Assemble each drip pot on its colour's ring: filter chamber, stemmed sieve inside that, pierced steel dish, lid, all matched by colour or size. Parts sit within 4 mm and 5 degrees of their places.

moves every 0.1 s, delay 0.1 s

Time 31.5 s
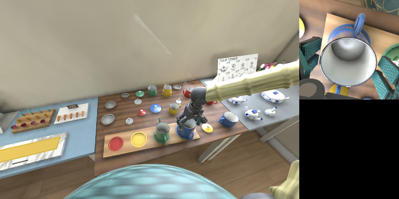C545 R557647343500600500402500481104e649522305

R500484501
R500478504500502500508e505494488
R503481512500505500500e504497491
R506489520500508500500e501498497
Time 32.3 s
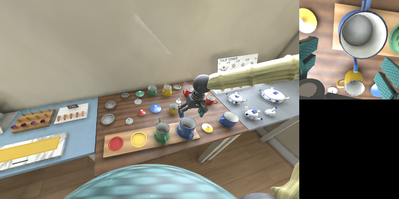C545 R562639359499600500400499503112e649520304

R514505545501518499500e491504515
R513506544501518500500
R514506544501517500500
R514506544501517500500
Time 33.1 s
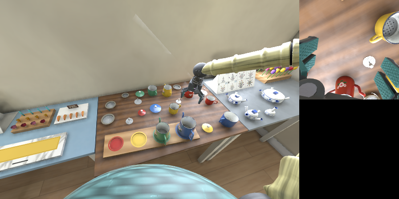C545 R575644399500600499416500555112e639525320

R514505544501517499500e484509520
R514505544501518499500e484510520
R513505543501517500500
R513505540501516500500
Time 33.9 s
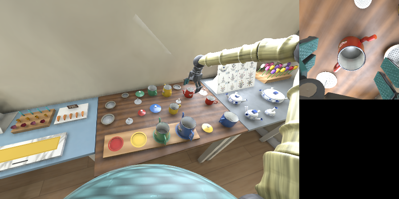C545 R586649431500600499449501586112e627533334

R500499502
hold
hold
hold
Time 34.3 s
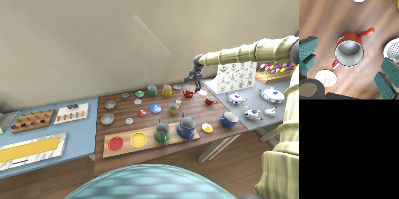C545 R586649432500600500450500586112e626533335

hold
R500500500
R499501500500501500474
R499501499
R499504499500501499500
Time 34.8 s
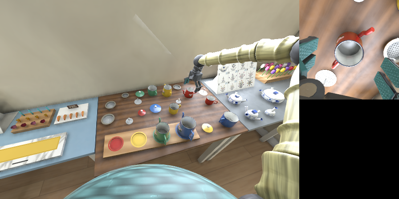C545 R586649432500600500450500587107e626533335

R499509499
R498512499500501500500e500507503
R499513499e501509503
R500511500e500507503
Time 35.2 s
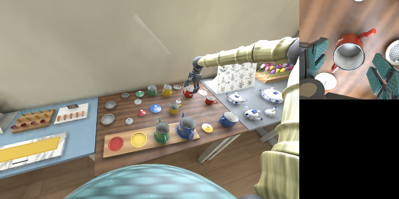C545 R586653432500600500452500588086e626536336

R500506500
hold
hold
R500500500500500500460
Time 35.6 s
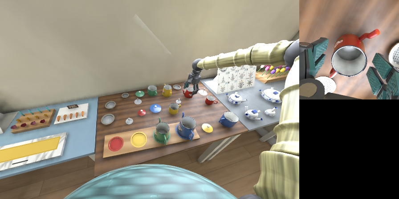C545 R586656432500600500452500587086e626537337

R500500500500500500460
R499500500500500500460
R499499500500500500460
R499500500500500500490
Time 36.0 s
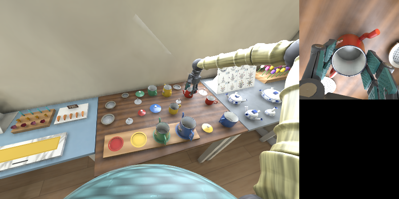C545 R586656432500600500452500588059e626537337

R499499500500500500490
R500499499500500500490
hold
hold
R499499500
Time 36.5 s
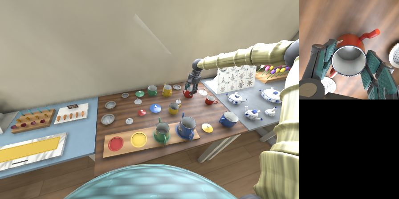C545 R586656432500600500452500588059e626537337

hold
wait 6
R499499499e504504499
Re510512497
Re514517496
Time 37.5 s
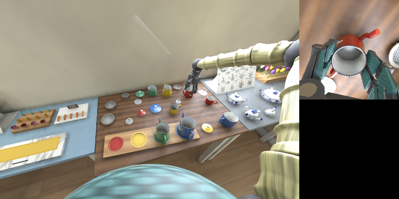C545 R586656432500600500452500587059e628539336

Re516520495
Re515520495
Re513521496
R499497499
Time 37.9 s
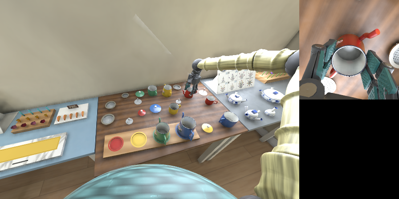C545 R586656432500600500452500588059e634548334

R498493499
R494482496500502500500e502492496
R489472491500503500500e503485493
R481464486500505500500e503480491
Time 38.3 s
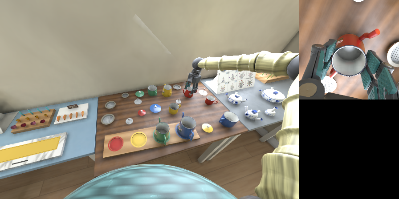C545 R585651430500600500453500589059e636545332

R474460480500508500500e501477491
R469464476499509500500e499476491
R465470472499510500500e497477493
R462481470499512500500e495480496
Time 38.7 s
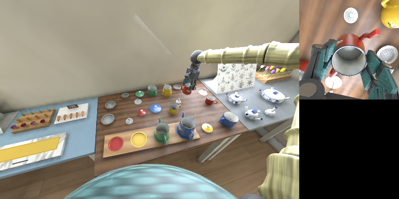C545 R573635422500600500464500593059e636534328

R459490468500513500500e492483499
R458496467499512500500e490485501
R458498467499512500500e488486503
R459499467499513500500e486486504
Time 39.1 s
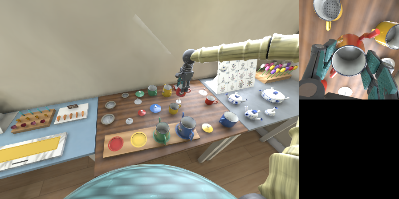C545 R555631408501600500482500598059e631527328

R459500467500513501500e484486505
R459500468500512501500e483486506
R459499468499512500500e480486508
R458500468499512500500e477487509
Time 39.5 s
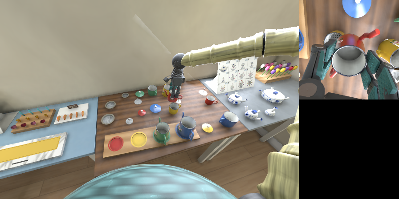C545 R537631394501600500502500600059e623520331

R458500467500512500500
R459499467500513501500
R459499467499513501500e472486508
R459500468499512500500e470486509
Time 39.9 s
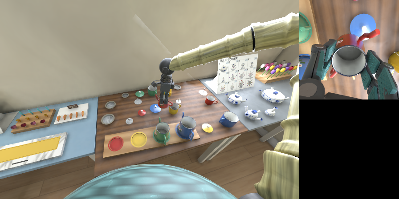C545 R519631379500600500521500598059e611513335

R459500468500512500500e466486509
R459499468500512501500e464485507
R459499467500512500500e462486507
R459499468500512500500
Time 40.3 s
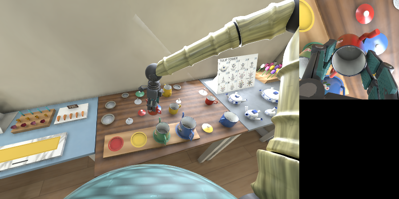C545 R500631365500600500539500592059e594506338

R459501468499512501500
R459504469499512501500e456489505
R459507468500513500500e452491505
R460511468500513500500e448493504
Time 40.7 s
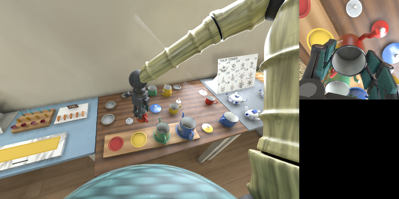C545 R482632351501600500556500583059e573501341

R460516469500512501500e446495503
R461518470500511501500e445498502
R461519470500511501500e444500500
R462519470500512501500e443502497
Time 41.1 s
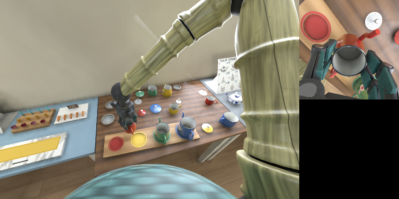C545 R465640337501600500570500571059e548499341

R463519471500511500500e445503495
R469515476500509500500e457507498
R476512481500507501500e472510502
R486507489500505501500e485508502
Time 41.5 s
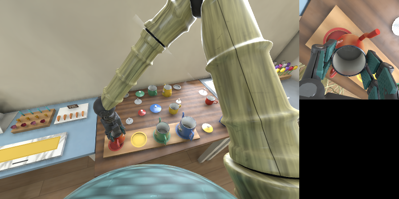C545 R450647326501600500581499559059e528502341

R494503495e493503500
R498500498e498500499
Re499500500
hold
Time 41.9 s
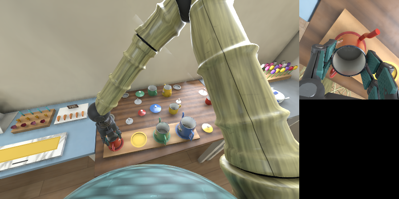C545 R447649323500600500582500557059e526503341

hold
hold
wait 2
R500500501
hold
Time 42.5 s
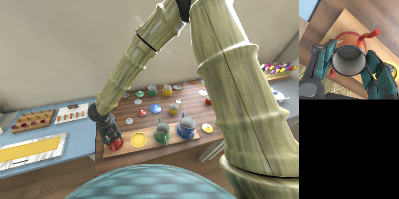C545 R447649323500600500582500557059e526503341

hold
hold
R502501498
R503503496
R502507497
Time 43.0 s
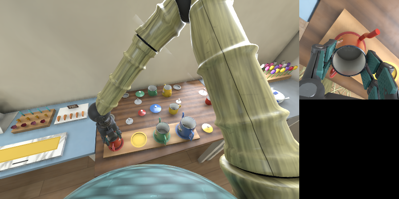C545 R447650323500600500582500557059e526503341

R500510499
R500508500
R500505500
hold
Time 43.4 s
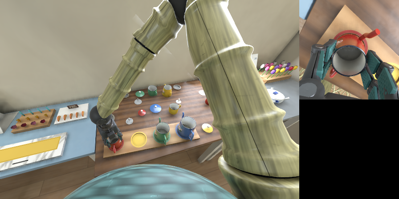C545 R448653322500600500582500557059e523504341

hold
R500501500500500500515
hold
hold
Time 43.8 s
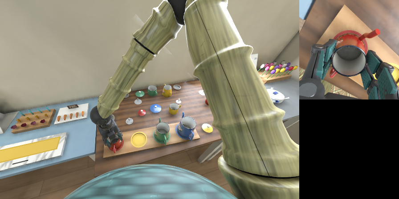C545 R447653323500600500582500557059e523504341

hold
hold
hold
R500501499
hold
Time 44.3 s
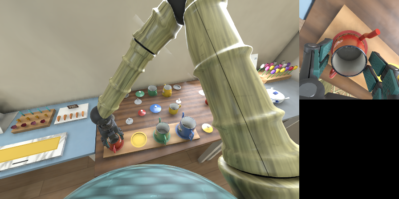C545 R447654323500600500582500557074e523504341

hold
hold
R500496500
R500491500
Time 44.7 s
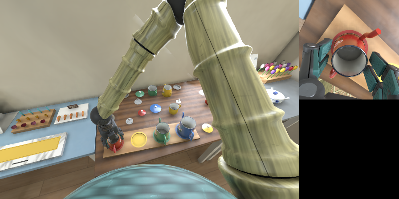C545 R448653322500600500582500557074e523504340

R500483500e513494499
R501478501
R504482505500501500500
R508490510499501500538
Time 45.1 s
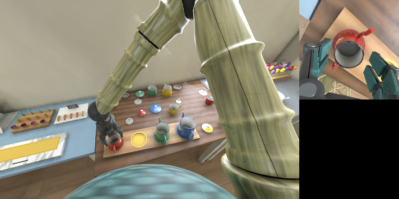C545 R448645323500600500583500556074e529500339

R515496520499502500500
R522499529500502500500e529503507
R528499535500503500500e536506509
R531500538500503500500e538505508
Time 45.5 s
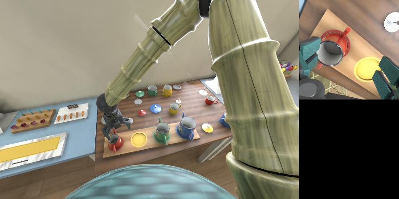C545 R457644335500600499584501554112e542501342

R532500540500503500500e538505506
R531500540500504499500e537506505
R531499541501504499500e536507504
R532500541501503500500e535507503
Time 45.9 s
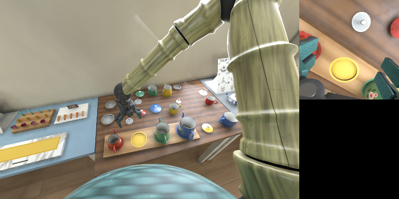C545 R472644353500600499587500549112e560505345

R532500540500503500500e534508502
R532500541500504499500e532509502
R532500541501504499500e530509501
R531500541501503500500e528509500
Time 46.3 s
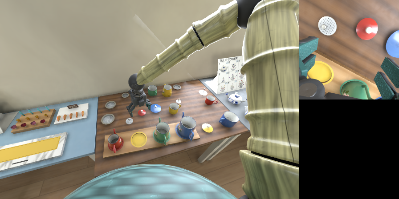C545 R486644371500600499590501544112e575509346

R531499541501503500500e527510500
R532499541501503500500e525511500
R532500540500503499500e523510500
R531500540500504499500e520512501
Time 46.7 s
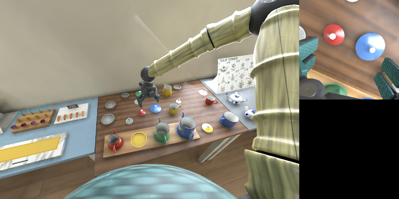C545 R501644389500600499592501540112e586514346

R531500541501504500500e519512501
R532500541501503500500e517512501
R532499540501503500500e515513501
R531500540500504499500e513514502
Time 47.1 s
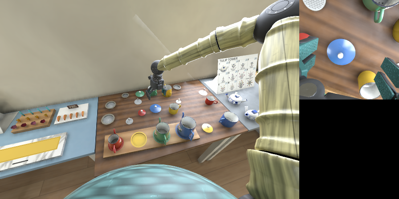C545 R515644407499600499594501535112e595520346

R531500541501504499500e511514503
R531500541501503500500e509514503
R530500539501503500500e507515504
R529500537501503500500e505515505
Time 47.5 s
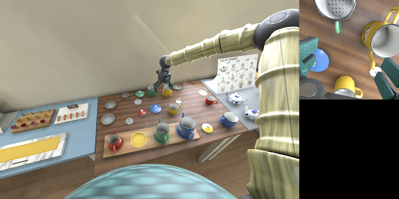C545 R529644425500600499595501530112e599527348

R523503531501502500500e502514505
R517506523501502499500e500513505
R509506513e499508504
R504503506e499503502
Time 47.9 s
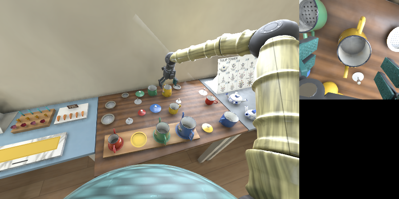C545 R538647436500600499596500527112e600533350

R501501502e499501501
R500500500500500500500
hold
hold
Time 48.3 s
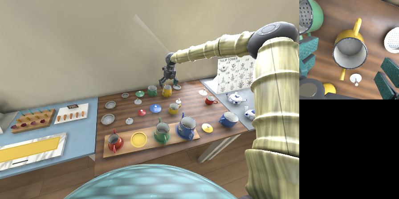C545 R538647436500600500596500527112e600534350

hold
hold
R499500499
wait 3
R500502501500500500484
R500506502
